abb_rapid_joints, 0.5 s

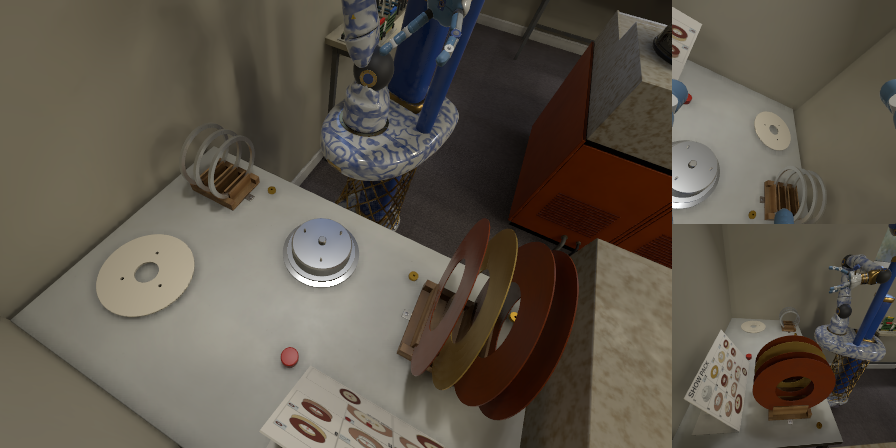R joints -114 -27 -4 129 111 -109 9, 236 177 553, 96 -5 -29, -1 -99 17, 142, tips 0 -82 147, 71 41 147, -71 41 147. Torso joints 580. Base. Camera 765 488 810, -45 -34 -82, -70 71 8
MoveAbsJ [-114.4,-27.2,-3.8,128.8,111.0,-109.4,9.2], vmax, fine, tool0;
g_MoveTo 142.1;
Set_thumb [0.0,-81.8,146.7];
Set_index [70.7,40.8,146.7];
Set_middle [-70.7,40.8,146.7];
Set_torso [579.7];
Set_base [0.0,0.0,0.0];

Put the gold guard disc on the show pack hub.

MoveAbsJ [-114.4,-27.3,-3.8,128.9,111.0,-109.4,9.1], vmax, fine, tool0;
Set_base [-18.4,56.3,10.7];
